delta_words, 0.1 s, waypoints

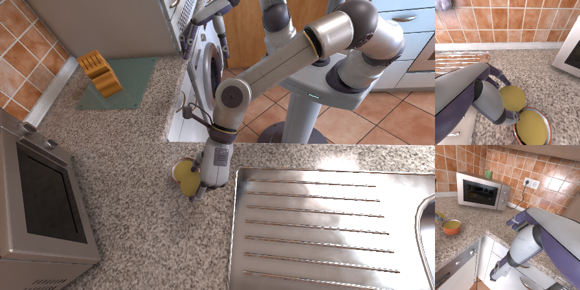R -98 400 577, -18 90 -40, -96 -25 -13, 106, tips 16 -12 136, 28 115 137, 5 116 138, -18 116 134. L -140 515 207, -56 83 -1, -11 -7 99, 34, tips 16 -11 137, 26 -93 138, 5 -31 82, -11 -27 72. Camera 601, -13 84 52, 99 15 0

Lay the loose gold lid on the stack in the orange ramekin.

R right 0 L right 2 up 2 away 22 cw 3 close 15t501491499i499509499m500500497r500499498
